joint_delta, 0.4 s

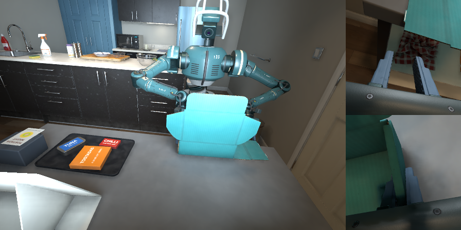R joints 73 32 -87 95 44 -71 67, 577 -116 29, 55 1 -84, 4 -100 1, 9. L joints 20 69 -62 130 -11 -58 90, 424 267 -14, 82 0 -58, 4 -100 6, 33. Torso joints 338. Base. Camera 1186 -106 477, -89 -7 -46, -10 99 5

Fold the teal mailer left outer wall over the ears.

R499497497498494497502491 L555459501426546535461488 B500500500
